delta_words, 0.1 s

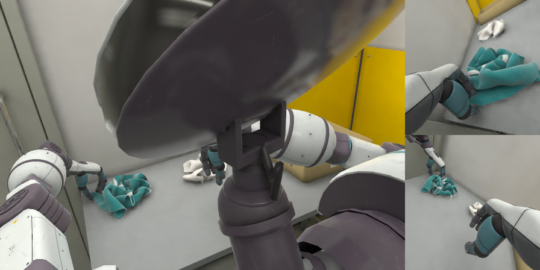R -6 532 796, 0 100 0, -42 0 91, 42, tips 21 27 153, 30 89 155, 6 90 154. L -486 682 957, 1 100 1, -60 1 -80, 24, tips 22 -35 153, 30 -79 154, 6 -78 154. Base. Camera 704, -4 44 90, 100 8 0

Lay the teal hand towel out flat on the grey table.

R left 1 open 1t500500500i500500500m500500500 L right 2 down 2 away 3 tipaway 0 close 7t499496500i500505500m500505500 B500500500
